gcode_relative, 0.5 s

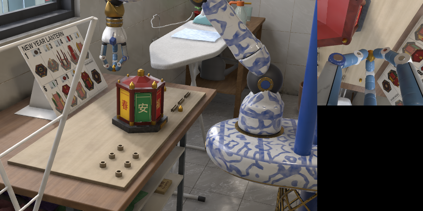R 580 -120 195, 0 0 -100, 94 -33 0, 11, tips 0 -13 146, 13 8 146, -12 7 146. Base. Camera 187 1442 671, 14 -92 -36, -99 -16 3

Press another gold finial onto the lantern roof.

G91 G1 X-33.7 Y77.1 Z8.1 A-0.4 B0.1 C0.5 S12.2
